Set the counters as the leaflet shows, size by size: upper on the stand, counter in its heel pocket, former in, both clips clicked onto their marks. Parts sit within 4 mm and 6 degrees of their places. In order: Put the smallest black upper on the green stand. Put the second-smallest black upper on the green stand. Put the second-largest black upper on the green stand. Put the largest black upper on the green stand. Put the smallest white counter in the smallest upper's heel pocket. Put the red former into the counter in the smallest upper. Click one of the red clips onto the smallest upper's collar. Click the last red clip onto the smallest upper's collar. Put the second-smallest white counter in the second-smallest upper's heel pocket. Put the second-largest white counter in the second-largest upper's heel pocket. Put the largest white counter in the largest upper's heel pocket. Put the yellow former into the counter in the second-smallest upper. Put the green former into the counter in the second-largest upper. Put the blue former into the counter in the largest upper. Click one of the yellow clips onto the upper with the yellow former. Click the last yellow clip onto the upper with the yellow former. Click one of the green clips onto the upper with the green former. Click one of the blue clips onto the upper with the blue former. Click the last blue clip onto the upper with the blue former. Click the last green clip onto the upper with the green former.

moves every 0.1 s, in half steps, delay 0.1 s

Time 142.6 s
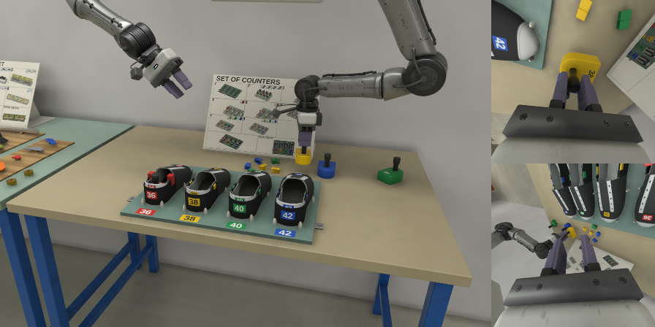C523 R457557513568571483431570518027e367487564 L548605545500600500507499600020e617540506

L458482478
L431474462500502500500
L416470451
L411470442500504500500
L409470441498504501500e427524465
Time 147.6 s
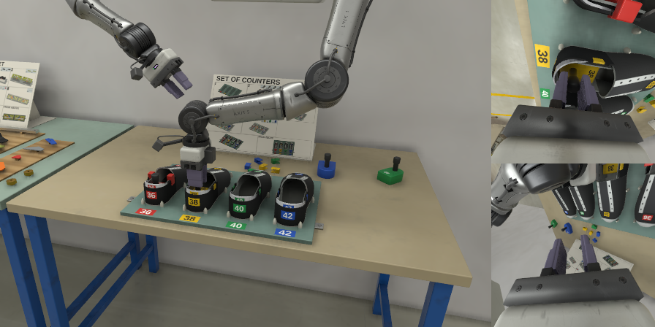C523 R457557513568571483431570518027e367487564 L468612482500600500524500597020e546543480

L498502501
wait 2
L498504501500498500511
hold
L500504500500500500500
hold
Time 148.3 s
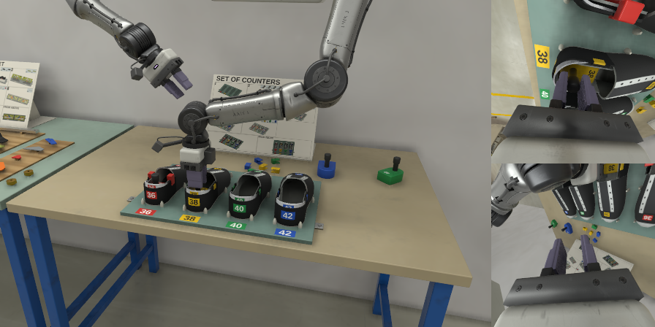C523 R457557513568571483431570518027e367487564 L467612481501600500524500597020e546543480

hold
hold
hold
hold
L500478500
L504458502500500500506
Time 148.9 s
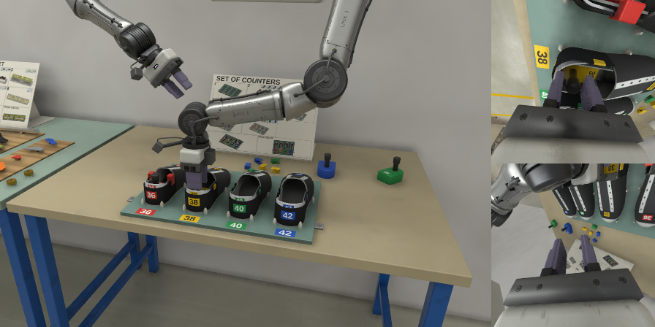C523 R457557513568571483431570518027e367487564 L467613482501600500524500597031e546543480

L522450507
L546456516
L573466527502498499500
L593474531
L602480533500496500500
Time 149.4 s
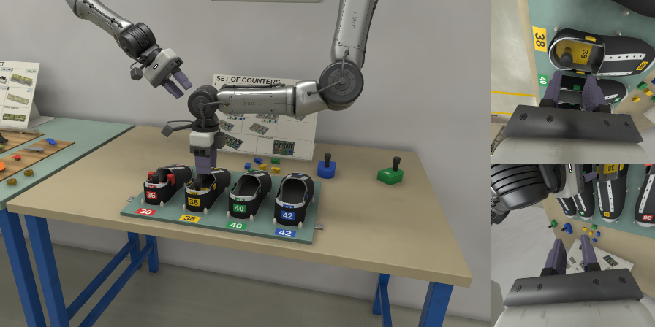C523 R457557513568571483431570518027e367487564 L478601486500600500523500597037e562545478

L604484535
L602488536499496498500e596498504
L602490536500496497500
L604490535502496499500
L604492535500494500500
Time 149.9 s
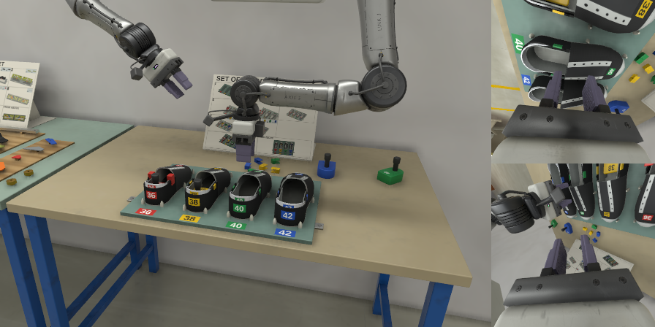C523 R457557513568571483431570518027e367487564 L505597495501600500520500598037e587545480

L604494535500494500500
L602494536500494500500
L602494533500494500500
L602496533500494500500
L602496533500492500500
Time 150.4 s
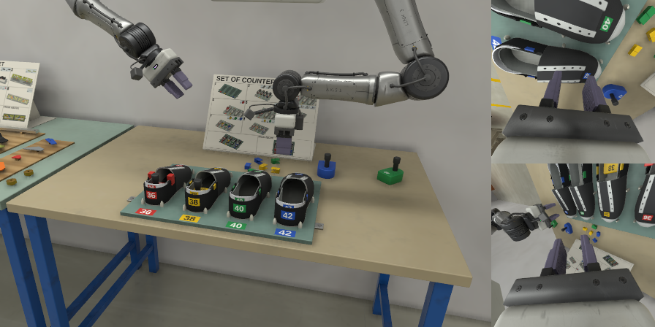C523 R457557513568571483431570518027e367487564 L529595503500600500515500599037e608539486

L601496534499492498500
L601498534500492497500
L602498536502492499500e581438517
L602498533500492500500e577432516
L602500533500494500500e572428517
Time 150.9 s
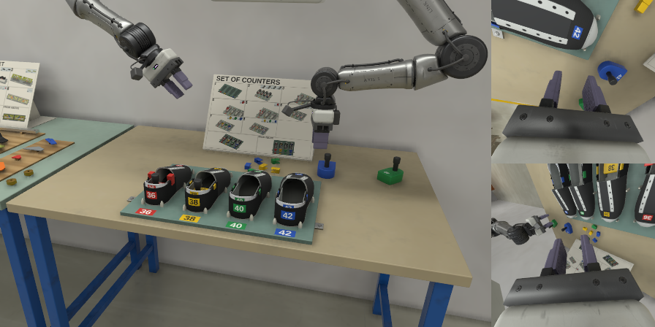C523 R457557513568571483431570518027e367487564 L556594513501600500508500600037e631526492

L602500536500494500500e567426519
L601500534500494500500
L602502533500494500500
L602504533500496500500
L604504535500496500500
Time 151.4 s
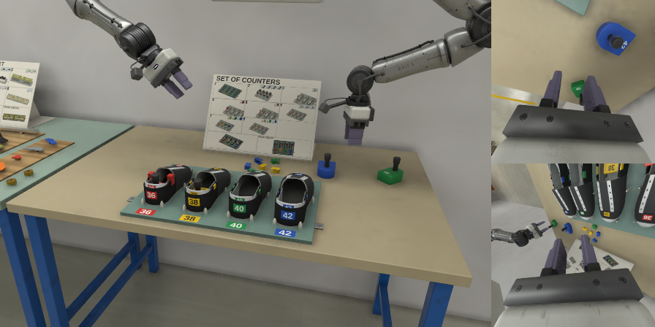C523 R457557513568571483431570518027e367487564 L582594522500600500502500600037e648506497

L601506534
L601508534500496500500
L601512534
L597520533
L586528529500498500500
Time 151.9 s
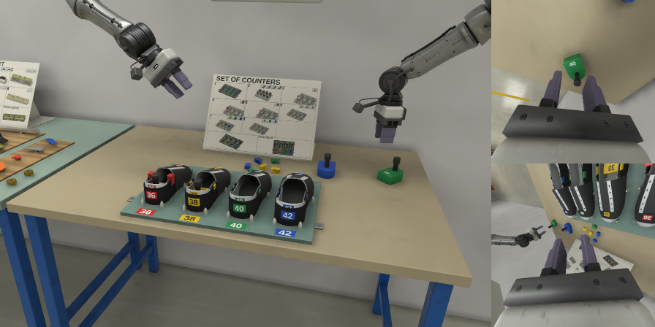C523 R457557513568571483431570518027e367487564 L612597533500600500499500600037e656490501

L555536518
L526540509
L504528502
hold
hold
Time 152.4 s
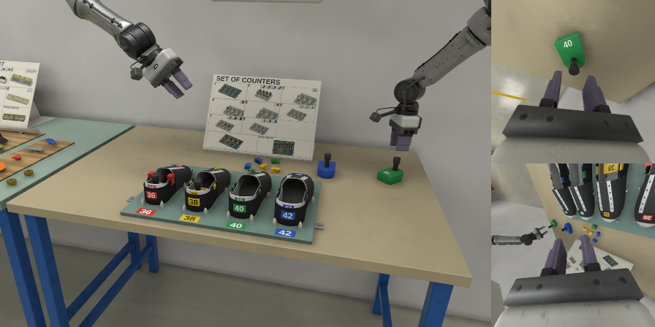C523 R457557513568571483431570518027e367487564 L622605536500600500498500600037e656492503

L502500499
hold
hold
hold
L501528502
L501554504e483544504
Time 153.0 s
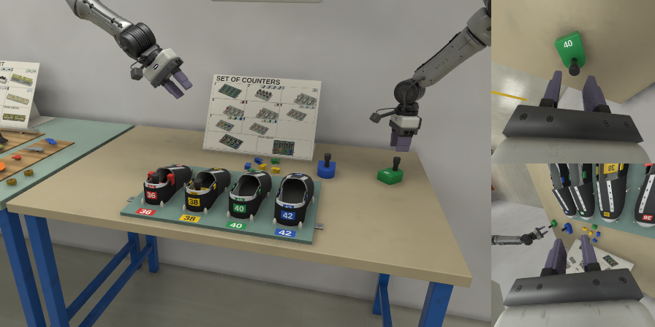C523 R457557513568571483431570518027e367487564 L622607536500600500498500600037e655494503

L498556504
L500540500502502499500
L503522500
hold
hold
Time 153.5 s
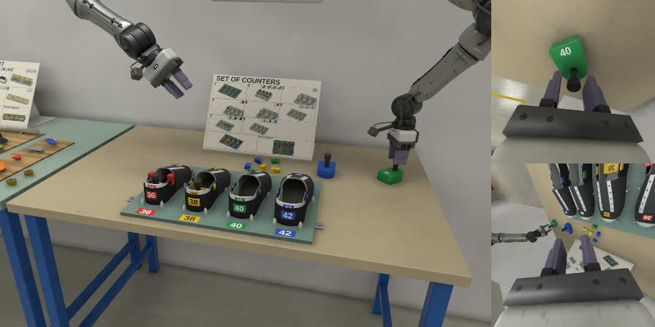C523 R457557513568571483431570518027e367487564 L622616537501600500499500600037e652501504

L500498500500500500463
hold
L500500500
hold
hold
hold
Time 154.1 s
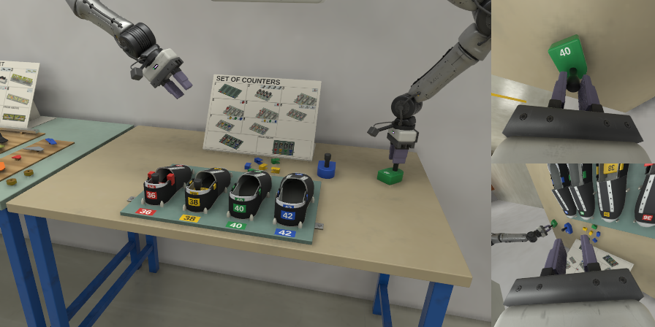C523 R457557513568571483431570518027e367487564 L622616537501600500499500600021e652501504

L500498500
L500490500
L500480500
L500468500
L500460500
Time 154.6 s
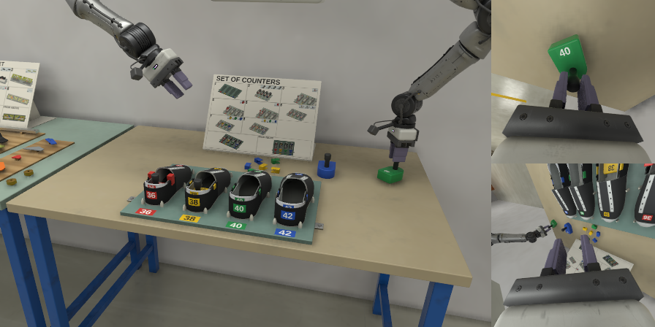C523 R457557513568571483431570518027e367487564 L622614537501600500499500600020e653500503

L500460500
L500468500
L500480500
hold
hold
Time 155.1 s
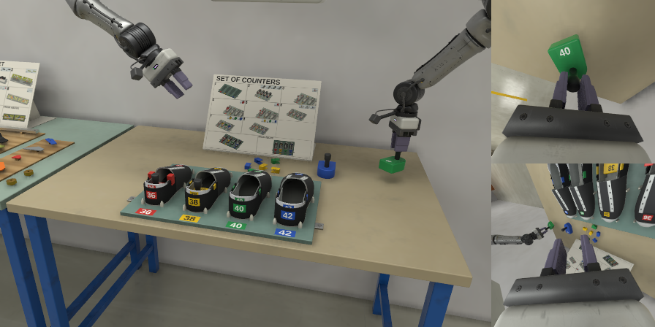C523 R457557513568571483431570518027e367487564 L622605537501600500499500600020e655493502

hold
hold
L475486487500506500500
L445474473500512500500
L422466462500518500500
L414464458500524500500
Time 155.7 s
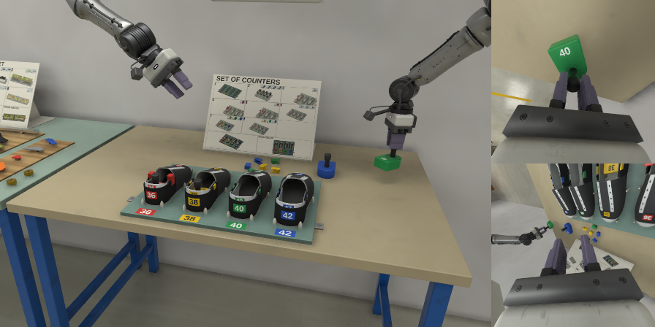C523 R457557513568571483431570518027e367487564 L613601532501600500507500600020e655493500

L410464456498530501500
L408466455498536501500
L408470455500542500500
L407472456500548500500e473542468
L407474456500556500500
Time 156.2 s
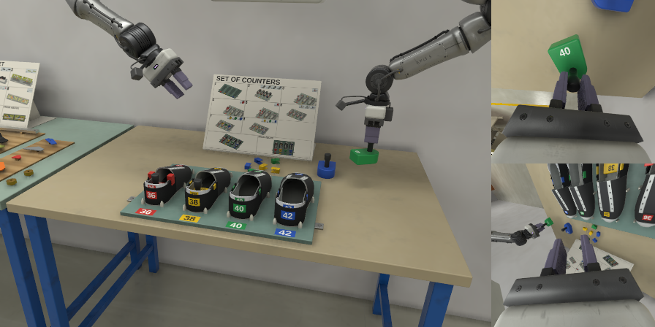C523 R457557513568571483431570518027e367487564 L591593521501600500536500593020e652497496

L407474453500564500500
L408478455501568502500
L408480455501570502500
L410482456500572500500
L412484457498572501500
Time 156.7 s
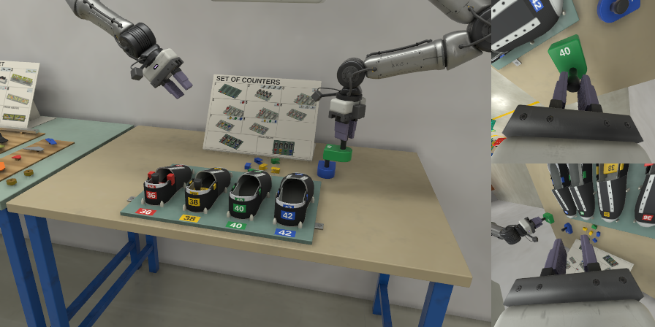C523 R457557513568571483431570518027e367487564 L565587508501600500586499551020e637514482

L414486458498572501500e423540432
L414488458500572500500
L408490455500572500500
L407492453500570500500
L406494452500564500500
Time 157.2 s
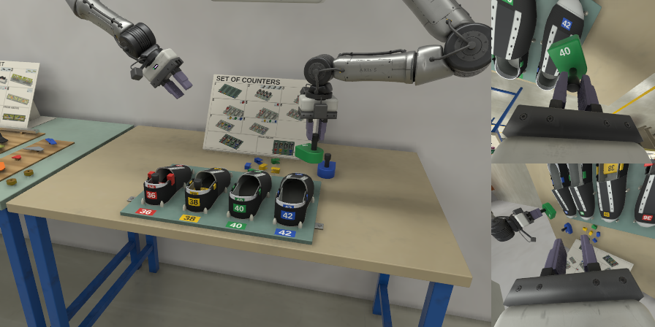C523 R457557513568571483431570518027e367487564 L544584497501600499600499494020e620521467

L404498453501560502500
L404502453501552502500
L404504453500546500500
L404508453500538500500
L404514453500532500500
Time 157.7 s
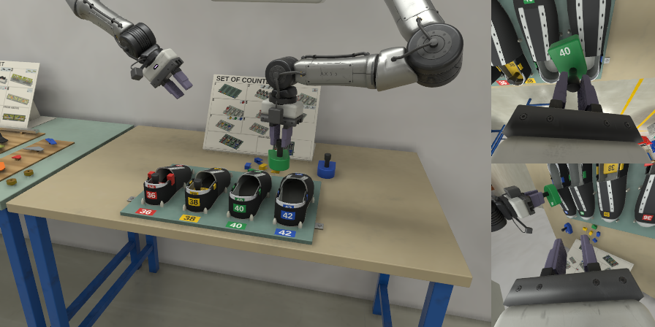C523 R457557513568571483431570518027e367487564 L517585483501600500584499445020e588522448

L410526456500528500500
L418536460500522500500
L445542473500516503500
L474542485500508503500
L496528495
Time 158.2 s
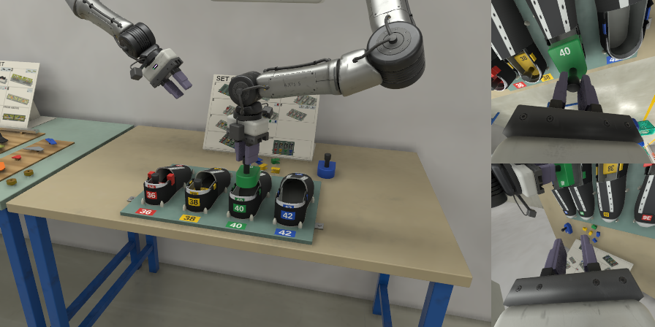C523 R457557513568571483431570518027e367487564 L500594474500600500572500431020e572522446

L500510500500500500500
hold
hold
hold
hold
L496508498500502500500
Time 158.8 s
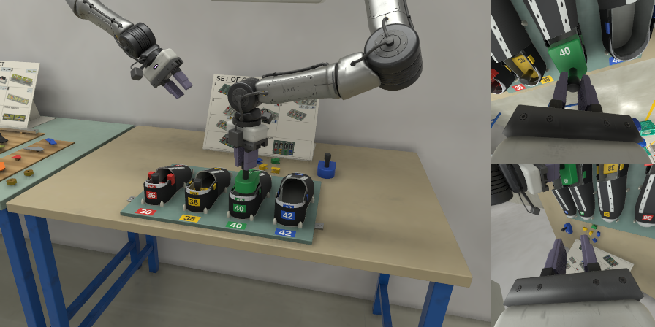C523 R457557513568571483431570518027e367487564 L500596474500600500572500431020e572523446

L492516499498504501500
L493522501498504501500
L498526501
L500530500
L500528500
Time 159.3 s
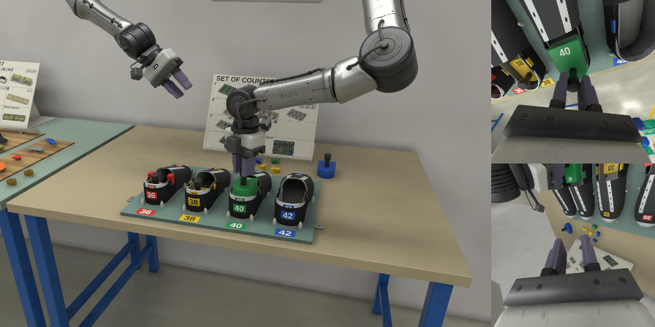C523 R457557513568571483431570518027e367487564 L498602474499600499571500429020e570525448

L500518500
hold
hold
hold
L500514500
L500530500
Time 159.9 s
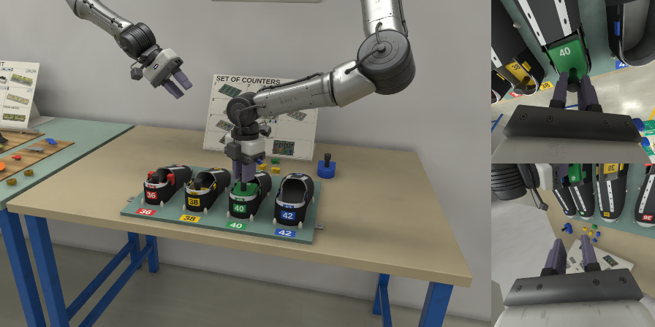C523 R457557513568571483431570518027e367487564 L498604474499600499571500429020e569526449

L500536500
L500530500
L500520497
L502514499
L500506500
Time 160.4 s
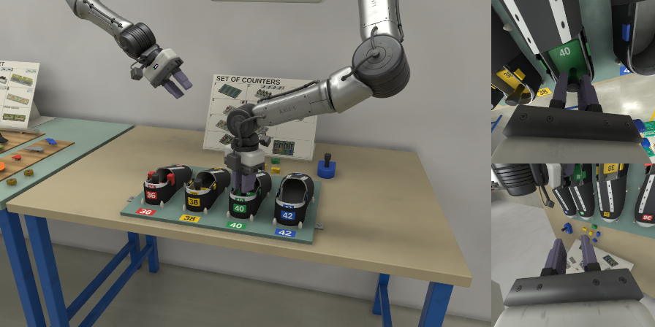C523 R457557513568571483431570518027e367487564 L498612474499600499571500429020e568529452

hold
hold
L500504500500500500512
hold
hold
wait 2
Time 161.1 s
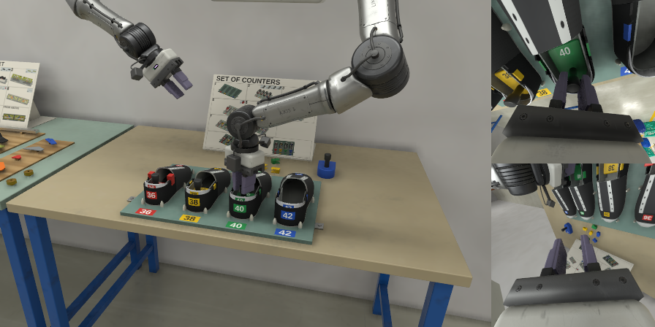C523 R457557513568571483431570518027e367487564 L498613474500600499571500429029e568529452

hold
hold
hold
L500478500
L503458503500500500506
L515444511500498500500
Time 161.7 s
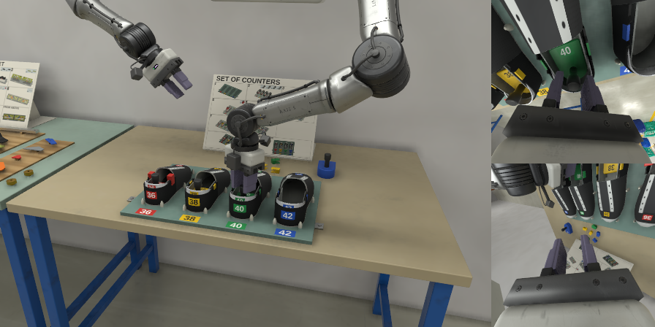C523 R457557513568571483431570518027e367487564 L499608474499600499571500429032e569527451

L529446528500496500500
L552464551500492500500
L570486569500490500500
L581500578502488499500
L581506578502484499500
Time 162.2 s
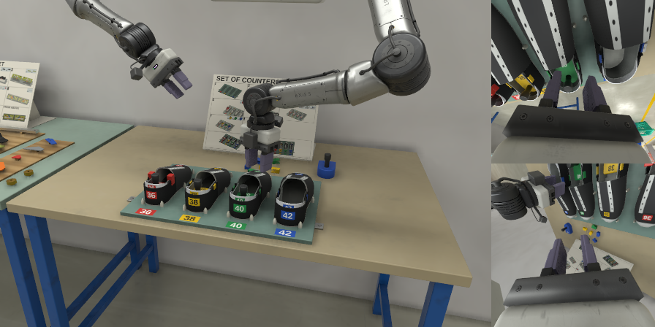C523 R457557513568571483431570518027e367487564 L512601488499600499576500435038e582528453

L579508577500480500500
L581508578502478499500
L579506580502476499500
L579504577500474500500
L579500577500474500500
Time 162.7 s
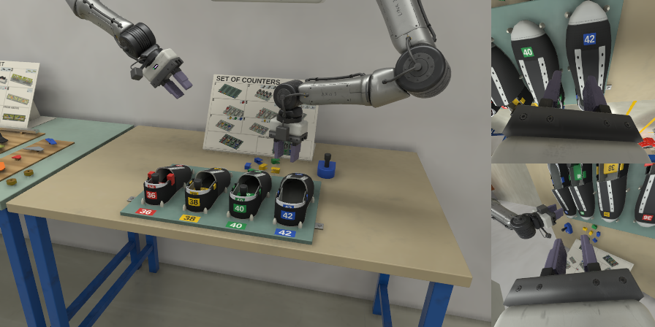C523 R457557513568571483431570518027e367487564 L533602509500600499588500452038e599533466

L581498578502476499500
L579496577502478499500
L579494577500480500500
L579492577500484500500
L578490575500488500500
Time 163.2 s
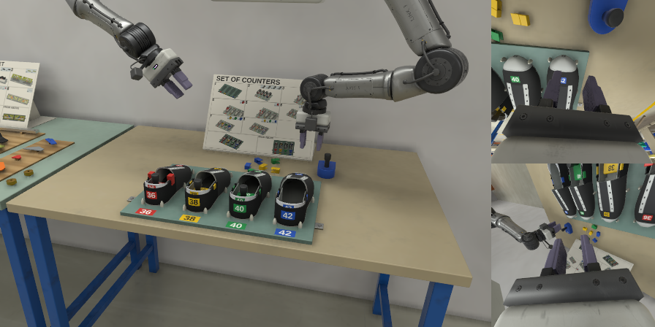C523 R457557513568571483431570518027e367487564 L554601529500600500595500469038e616533481

L574496571500490500500
L565504563500492500500
L541522541
L518534518
L503528503
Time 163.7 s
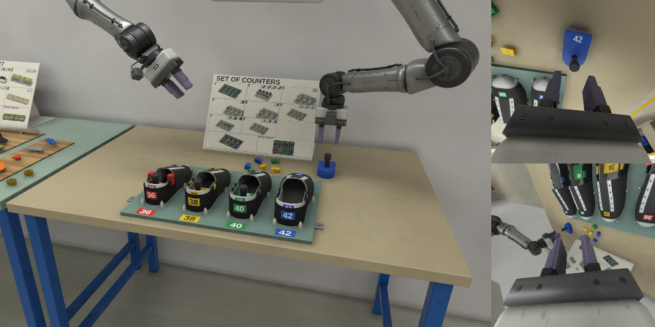C523 R457557513568571483431570518027e367487564 L567603542500600500597500475038e624531490

hold
hold
hold
hold
L502526499502498499500
L503552497
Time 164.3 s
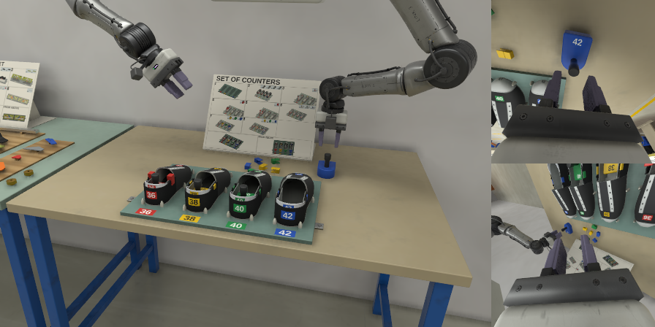C523 R457557513568571483431570518027e367487564 L567606543500600500597500475038e624532490

L500554497
L500540500
L501522502
hold
hold
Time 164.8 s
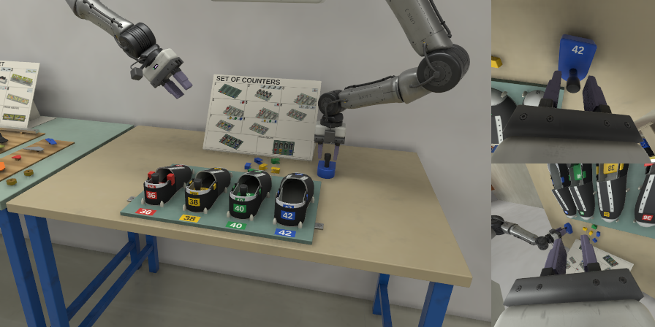C523 R457557513568571483431570518027e367487564 L567616542500600500597500475038e620534491

L502500499500500500462
hold
hold
hold
hold
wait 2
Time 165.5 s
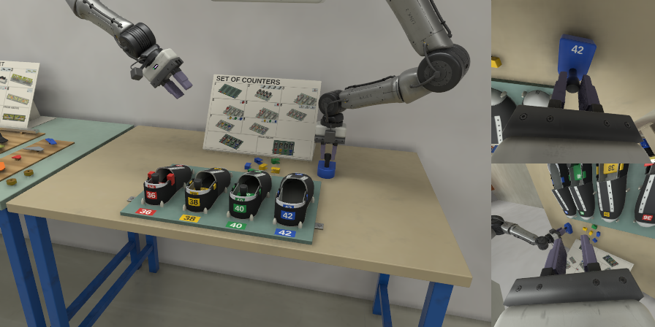C523 R457557513568571483431570518027e367487564 L567616542500600500597500475021e621534491

hold
L500498500
L500490500
L500478500e502496493
L500468500
L499460498
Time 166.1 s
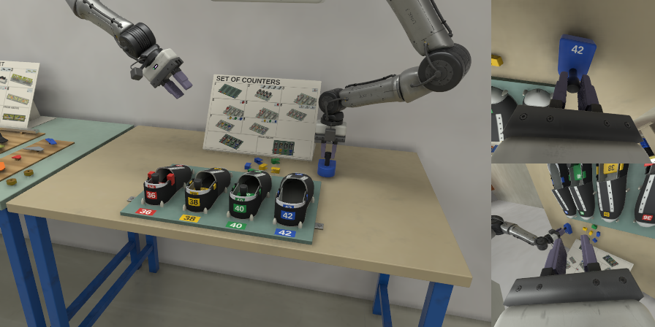C523 R457557513568571483431570518027e367487564 L567613542500600500597500475021e621533490

L500460500
L500466500
L500480500
hold
hold
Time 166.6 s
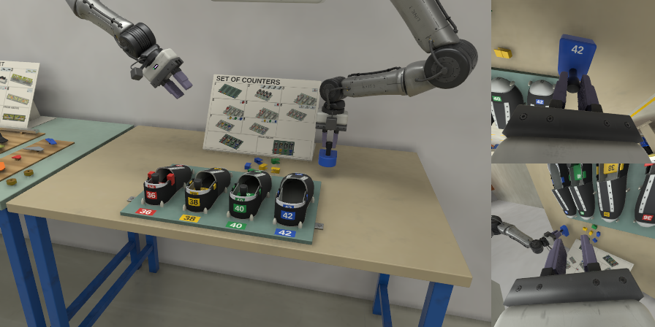C523 R457557513568571483431570518027e367487564 L567605542500600500597500475021e624531490

hold
hold
L486488475
L470476447
L458466420
L454464413
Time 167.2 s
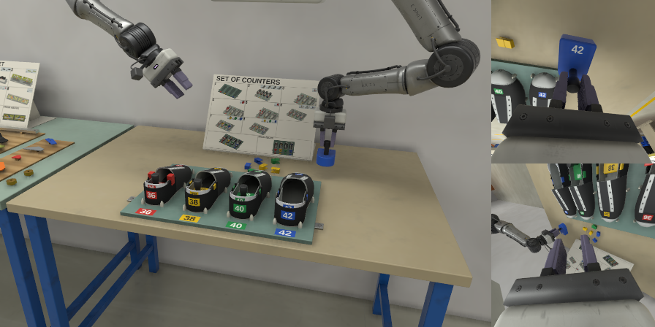C523 R457557513568571483431570518027e367487564 L562601533500600500597500475021e623529484

L451462410e483482441
L452464407e479480439
L450464406e478480440
L450464408e477478443
L450466408
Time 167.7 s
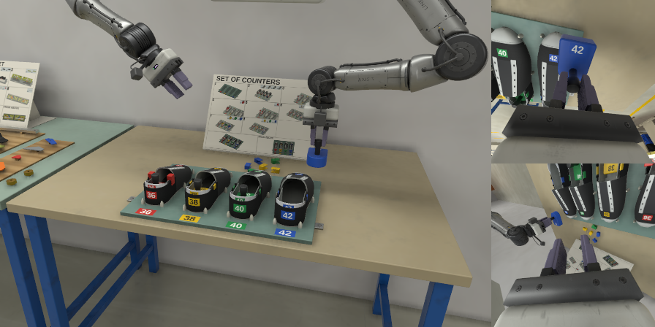C523 R457557513568571483431570518027e367487564 L550592508500600501597500475021e618524469

L450470408
L450474406
L450476406
L449482404
L450492406
